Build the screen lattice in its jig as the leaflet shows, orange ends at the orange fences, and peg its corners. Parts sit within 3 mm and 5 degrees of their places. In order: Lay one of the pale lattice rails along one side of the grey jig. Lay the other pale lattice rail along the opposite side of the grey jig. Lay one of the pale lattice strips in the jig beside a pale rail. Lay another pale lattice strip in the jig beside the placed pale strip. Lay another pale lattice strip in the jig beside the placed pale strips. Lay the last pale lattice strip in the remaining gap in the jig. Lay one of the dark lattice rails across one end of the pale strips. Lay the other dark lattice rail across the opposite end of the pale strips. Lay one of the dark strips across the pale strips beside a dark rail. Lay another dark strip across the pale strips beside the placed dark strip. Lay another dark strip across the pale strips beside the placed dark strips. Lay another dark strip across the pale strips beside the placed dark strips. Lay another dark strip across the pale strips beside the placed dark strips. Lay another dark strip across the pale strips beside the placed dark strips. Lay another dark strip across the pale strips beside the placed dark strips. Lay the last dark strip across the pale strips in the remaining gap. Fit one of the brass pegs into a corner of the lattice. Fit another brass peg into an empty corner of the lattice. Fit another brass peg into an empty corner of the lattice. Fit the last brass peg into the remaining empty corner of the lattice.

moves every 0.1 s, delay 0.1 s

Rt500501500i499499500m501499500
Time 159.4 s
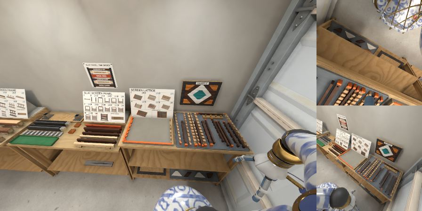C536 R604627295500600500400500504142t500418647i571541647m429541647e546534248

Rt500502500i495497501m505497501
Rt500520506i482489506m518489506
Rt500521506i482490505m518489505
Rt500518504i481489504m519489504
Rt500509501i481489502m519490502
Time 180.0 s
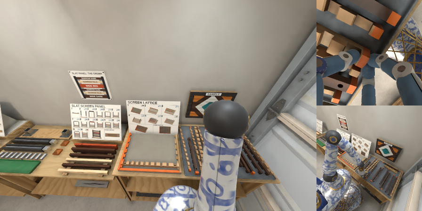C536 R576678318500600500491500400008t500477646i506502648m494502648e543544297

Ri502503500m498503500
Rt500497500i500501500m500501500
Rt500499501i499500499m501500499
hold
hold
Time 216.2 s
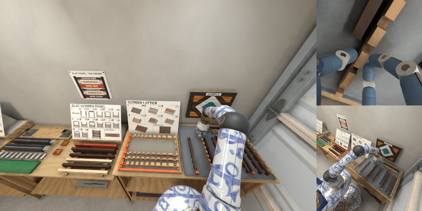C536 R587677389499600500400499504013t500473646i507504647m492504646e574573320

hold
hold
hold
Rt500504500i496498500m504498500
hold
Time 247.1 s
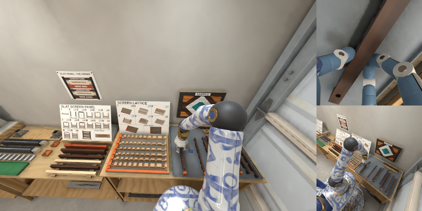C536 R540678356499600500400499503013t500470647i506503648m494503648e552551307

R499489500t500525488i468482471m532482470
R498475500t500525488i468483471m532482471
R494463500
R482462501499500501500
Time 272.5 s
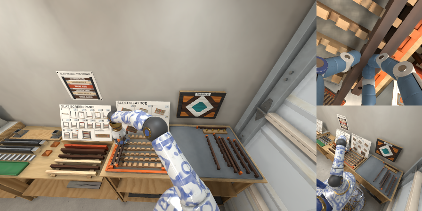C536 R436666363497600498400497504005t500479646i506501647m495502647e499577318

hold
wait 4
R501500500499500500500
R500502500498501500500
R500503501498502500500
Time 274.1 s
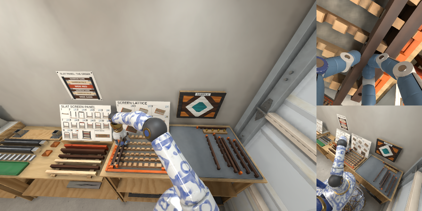C536 R436670363497600496400497505005t500479646i506501647m495502647e499580320

R501504500
R500505500
R499505500
hold
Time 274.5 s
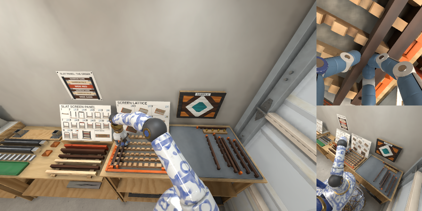C536 R436672363497600496400497505005t500479646i506502647m495502647e499581320

R500501500
hold
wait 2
Rt500493500i501503500m498502500
Rt500492500
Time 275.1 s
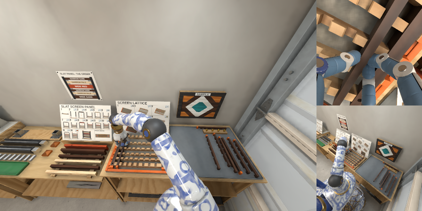C536 R436673363497600496400497505007t500478646i506502647m495502647e499581320

Rt500493499
Rt500497500i500501500
Rt500501501
Rt500502501
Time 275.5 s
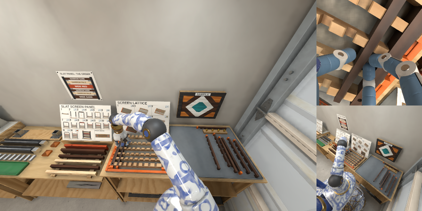C536 R436673363497600496400497505014t500471645i507504647m493504647e499581320

Rt500502501
hold
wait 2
R500496500
R499490500
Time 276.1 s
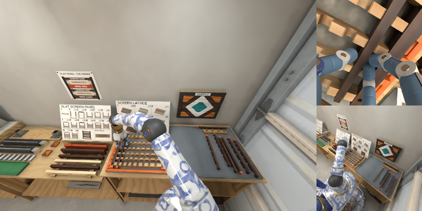C536 R436672363497600496400497505013t500473647i507504647m493504647e499581320

R499483500
R502481499
R512486499
R523494498
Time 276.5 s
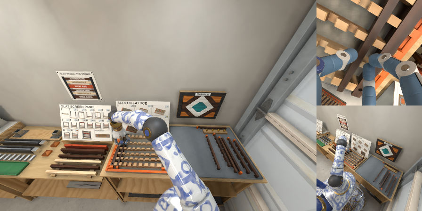C536 R437666363497600497400497505013t500473647i507504647m493504647e501577319

R540498497
R555499496
R566498495
R568499494e544471493
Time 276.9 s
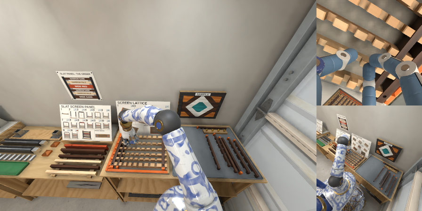C536 R458665362496600497400496505013t500473647i507504647m493504647e515564317

R568499494
R569500495
R568500495500500499500
R568500495
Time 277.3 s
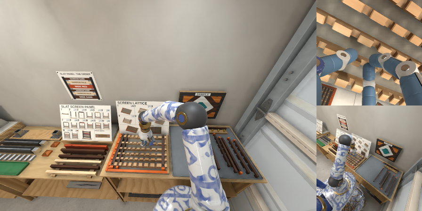C536 R483666360496600497400496505013t500473647i507504647m493504647e529556313

R568499494
R569500494
R569500494
R568500495500500498500
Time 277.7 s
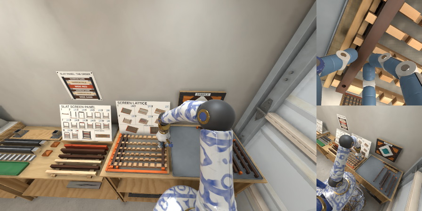C536 R512666357496600498400497505013t500473647i507504647m493504647e543549306

R568500495
R569500495
R568500495
R567500494
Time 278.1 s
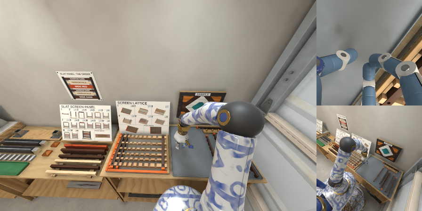C536 R545666355497600499400498505013t500473647i507504647m493504647e557546299

R568500494500501499500
R569500495
R569502495501500498500
R568504495
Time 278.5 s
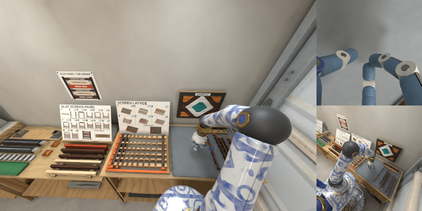C536 R574666353498600499400498506013t500473647i507504647m493504647e568547295

R561511494
R553517495
R536516497
R518510499
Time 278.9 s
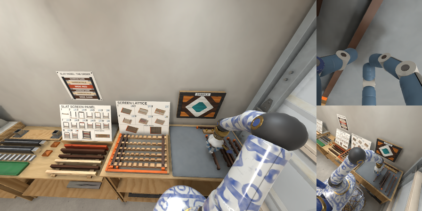C536 R594671351498600500400498505013t500473647i507504647m493504647e577552295

R506504500
R502501500
hold
hold
hold
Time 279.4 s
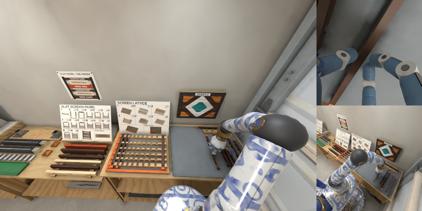C536 R597673351499600500400499505013t500473647i507504647m493504647e580554296

hold
R499502500
R498505500
R499509500
R500510500
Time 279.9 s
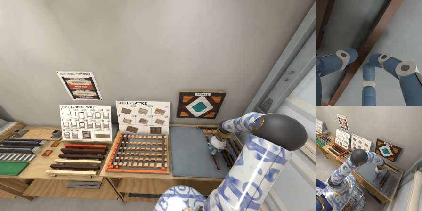C536 R597674351499600500400499505013t500473647i507504647m493504647e580554296

R500509500
R500507500
hold
hold
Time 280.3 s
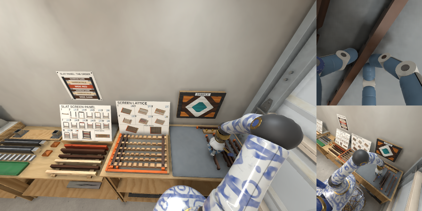C536 R597678351499600500400499506013t500473647i507504647m493504647e581556298

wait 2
Rt500503500i497498499m504498499
Rt500505500i496498499
Rt500505500i496498500
hold
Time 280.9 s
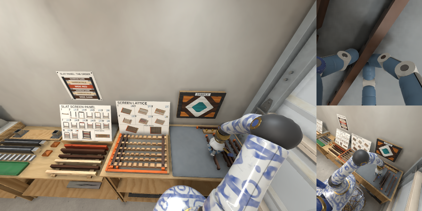C536 R597678351499600500400499506010t500476647i507503647m494503647e581556298

Rt500506498i491496495m509496495
Rt500511495i484492489m517491489
R500496500t500516492i479489483m522488483
R500489500
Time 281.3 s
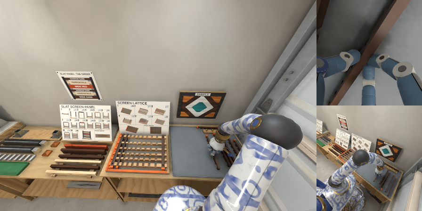C536 R597678351499600500400499506007t500478646i506502647m494502647e581556298

R499475500t500516493i479489484m522488484
R499463500t500515493i479489485
R494462500500503500500
R486469502500509500500
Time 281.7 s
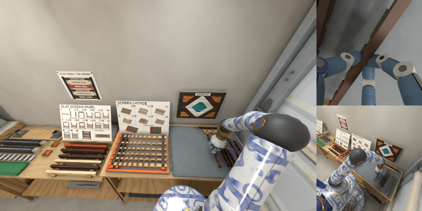C536 R597668351499600500400499505005t500479646i505502646m495502646e578551293

R469481504500519500500
R452492504500528501500
R439498505501535501500
R434499505501539501500
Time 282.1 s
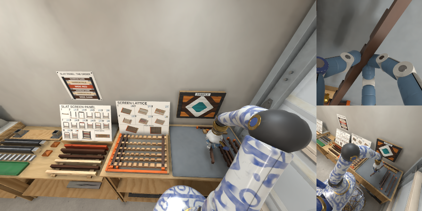C536 R584660352500600501405499531005t500479646i505502646m495502647e568545291

R432500506500541501500
R431500506500542501500
R432500506500541500500
R431499505501542500500
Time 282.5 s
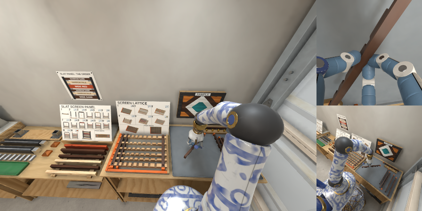C536 R556660355500600501438499578005t500479646i505502646m495502647e554543293

R432499505501541500500
R431499506501542501500
R431500506500542501500
R431500506500542500500
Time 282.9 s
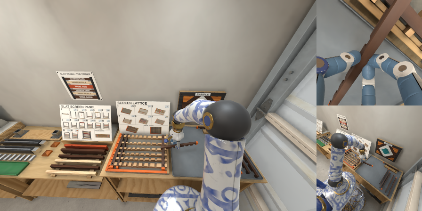C536 R524659357502600501501499600005t500479646i505502647m495502647e537544297

R431500506500541500500
R432499506501541500500
R432499506501542500500
R431499506500542500500
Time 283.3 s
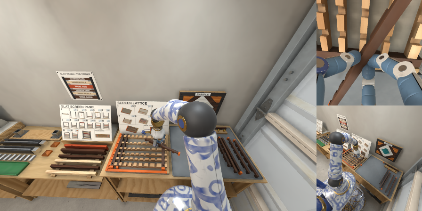C536 R495659359503600499558499582005t500479646i505502646m495502647e521549302

R431500506500542500500
R432500506500541500500e462525509
R434501505501540500500e463528508
R439504505501537500500
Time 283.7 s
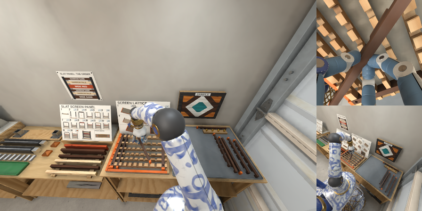C536 R466659361504600496594498534005t500479646i505502647m495502647e504560306

R453511504501529501500
R470517504500519501500
R487515503500509501500
R496510501
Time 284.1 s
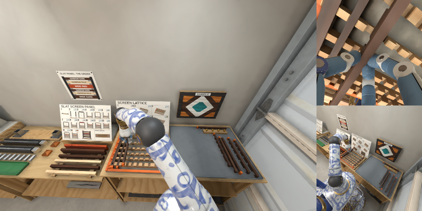C536 R448664363503600494600497498005t500479646i505502646m495502647e494570308

R500504500501501501500
hold
R501500501
hold
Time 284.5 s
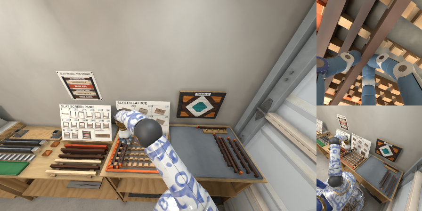C536 R448666363502600495600498496005t500479646i505502646m495502647e494570308

hold
hold
R501501500
R502502500501500501500
R502503500501501501500
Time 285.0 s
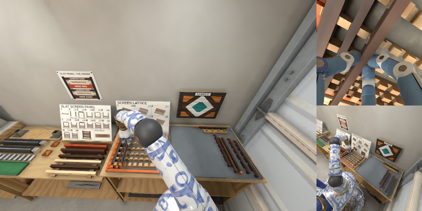C536 R448666363502600495600498496005t500479646i505502647m495502647e494570308

R501503500
R500504500
R500505500
R500505500
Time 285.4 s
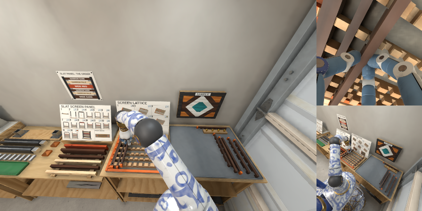C536 R448668363501600496600499496005t500479646i505502646m495502647e494570308

R500505500
R500504500
R500504500
R500505500
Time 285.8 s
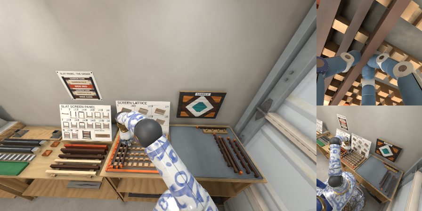C536 R448670363501600496600499496005t500479646i505502646m495502647e494571309

R500505500
R501504500
R501504500
R501503500
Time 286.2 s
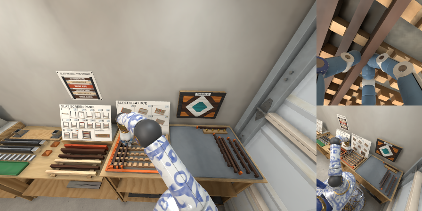C536 R448672363501600496600499496005t500479646i505502646m495502647e493572309

hold
hold
R500500500t500496500i497500498m504499497
Rt500492500i501502500m498502500
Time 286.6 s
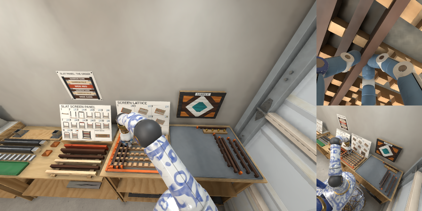C536 R448673363501600496600499496006t500478646i506502647m495502647e493572309

Rt500493499
Rt500495499i500502500m499502500
Rt500500501
Rt500504501
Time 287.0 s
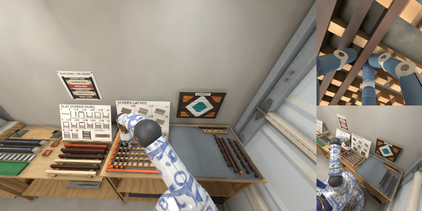C536 R448673363501600496600499496014t500472645i507504647m492504647e493572309

Rt500506502
hold
Rt500499500
hold
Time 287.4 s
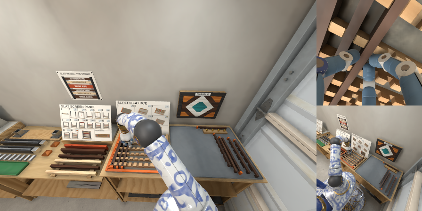C536 R448673363501600496600499496011t500477647i507504647m492504647e493572309

Rt500496499
Rt500498500
R500499500
R501495500
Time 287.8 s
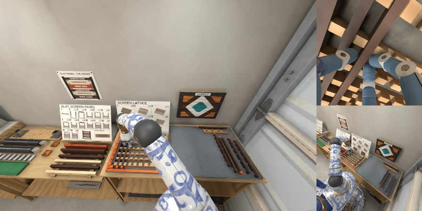C536 R448673363501600496600499496013t500473646i507504647m492504647e493572309

R501490500
R502484499
R503481499
R513486498
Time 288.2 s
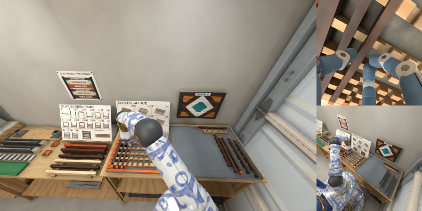C536 R449667363501600496600499496013t500473647i507504647m492504647e495569308

R526493498
R544498496500500500500
R559499495
R567499494
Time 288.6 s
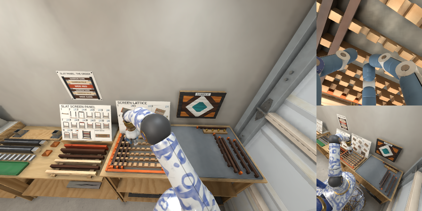C536 R466665361500600497600500496013t500473647i507504647m492504647e504559305

R570500493500500500500
R571500493
R572500493
R571500493
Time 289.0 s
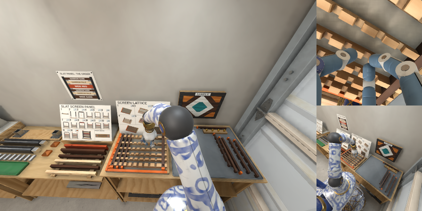C536 R495665359500600498600500496013t500473647i507504647m492504647e518550302

R570500493
R569500494
R570500494500500499500
R571500494
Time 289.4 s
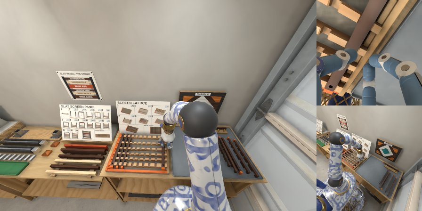C536 R521665356499600498600500496013t500473647i507504647m492504647e527546300

R571500493
R570500494500500500500
R571500494
R570499494
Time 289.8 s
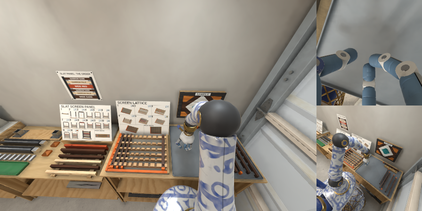C536 R551666354499600498600501496013t500473647i507504647m492504647e539544299

R569499493500500499500e530503502
R570500493
R571500493
R570500494501499499500
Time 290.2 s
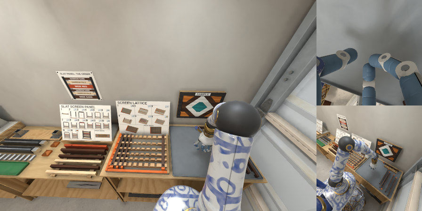C536 R580666351499600498600501496013t500473647i507504647m492504647e552546300

R569500494
R570500493
R570499493
R570500493
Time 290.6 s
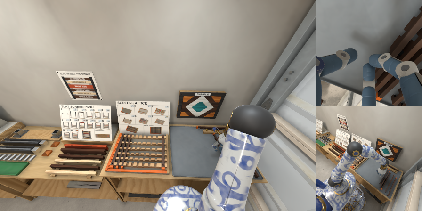C536 R610666349499600499600501497013t500473647i507504647m492504647e566551302

R568503494
R564511494
R555516495
R536515496
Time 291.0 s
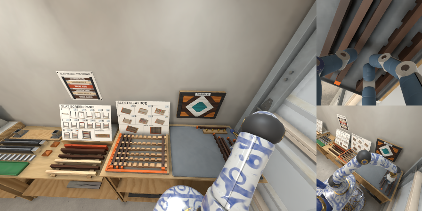C536 R638668346498600499600502497013t500473647i507504647m492504647e581561305

R519511498
R506505500
hold
R500500501
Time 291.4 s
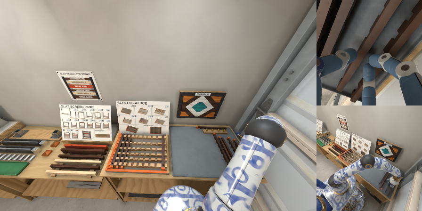C536 R645672346499600500600501497013t500473647i507504647m492504647e588568306

hold
hold
R499503501
R499506501
R499510501
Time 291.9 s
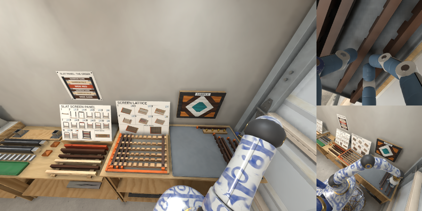C536 R645673346499600500600501497013t500473647i507504647m492504647e588568306

R500512500
R500510500
R500507500
R500504500
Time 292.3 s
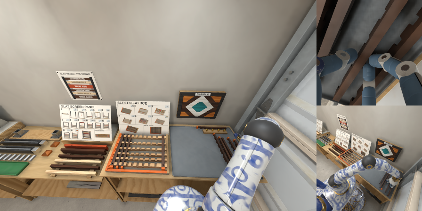C536 R645677346499600500600501497013t500473647i507504647m492504647e589570307

hold
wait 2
Rt500505500i496498500m504498500
hold
Rt500505500
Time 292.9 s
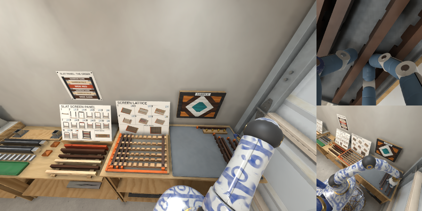C536 R645678346499600500600501497012t500474647i507504647m493504647e590571307

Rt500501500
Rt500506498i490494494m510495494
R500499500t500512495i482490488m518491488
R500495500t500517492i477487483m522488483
